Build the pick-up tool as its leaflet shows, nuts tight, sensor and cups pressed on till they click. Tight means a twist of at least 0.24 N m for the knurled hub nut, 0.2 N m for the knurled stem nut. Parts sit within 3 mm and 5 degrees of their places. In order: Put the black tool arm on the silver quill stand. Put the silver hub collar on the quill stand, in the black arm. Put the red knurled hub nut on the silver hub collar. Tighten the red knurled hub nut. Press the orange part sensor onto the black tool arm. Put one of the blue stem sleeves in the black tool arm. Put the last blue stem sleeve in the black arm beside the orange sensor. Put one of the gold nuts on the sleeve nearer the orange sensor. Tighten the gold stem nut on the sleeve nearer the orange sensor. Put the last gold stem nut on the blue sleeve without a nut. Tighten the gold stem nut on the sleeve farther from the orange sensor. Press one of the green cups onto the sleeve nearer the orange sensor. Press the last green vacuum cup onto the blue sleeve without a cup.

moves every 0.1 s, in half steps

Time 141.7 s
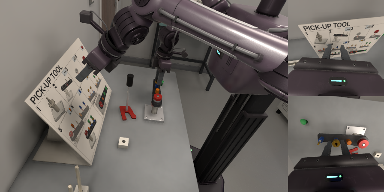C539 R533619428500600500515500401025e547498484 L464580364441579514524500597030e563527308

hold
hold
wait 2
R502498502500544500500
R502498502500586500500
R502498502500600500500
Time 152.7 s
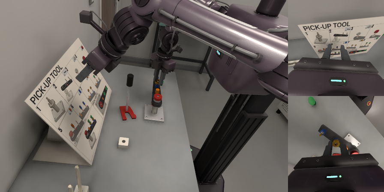C539 R533619428500600500559500420025e534525498 L464580364441579514524500597030e563527308

R502500502500534500500
R502500502500514500500
hold
hold
hold
hold
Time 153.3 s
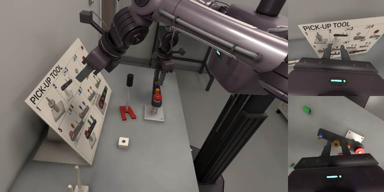C539 R533620429500600500546500411033e533526498 L464580364441579514524500597030e563527308

R502500500500456500500e502490496
R502500500500412500500
R502498500500400500500
R502498502500400500500e504484496
R502498502500398500500
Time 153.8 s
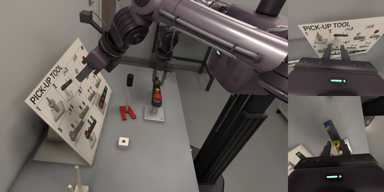C539 R533620429500600500596500472033e534523497 L464579364441579514524500597030e563527308

R504500500500398500500
R502500500500400500500e504486492
R502498502500400500500
R502498502500398500500e506482494
R502498500500398500500
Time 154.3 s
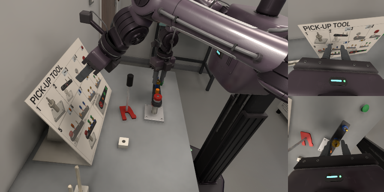C539 R533620429500600500577500564033e536518495 L464580364441579514524500597030e563527308

R502498502500400500500
R502500502500400500500e506482492
R502500502500398500500
R502498500500398500500
R502498500500400500500e508484490
